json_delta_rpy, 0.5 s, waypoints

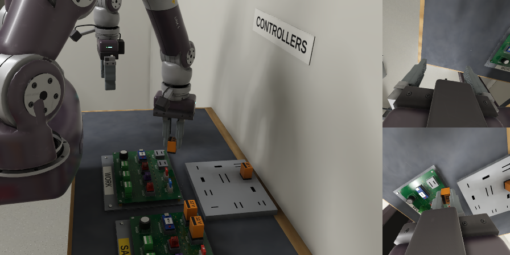R 371 85 74, -1 -1 -100, 92 -40 0, 20. L 245 358 146, -1 0 -100, 0 -100 0, 94. Base. Camera 126 -764 540, 29 85 -43, 95 -29 7

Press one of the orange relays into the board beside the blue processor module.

{"right": {"position": {"x": -24.1, "y": 32.8, "z": -10.1}, "rotation": {"roll": 0.2, "pitch": 0.2, "yaw": 19.3}, "grip": 0.00}, "left": {"position": {"x": 0.0, "y": -0.1, "z": 0.0}, "rotation": {"roll": 0.1, "pitch": -0.1, "yaw": 0.0}}, "base": {"forward": -0.2, "left": 0.1, "turn_left": 0.0}}
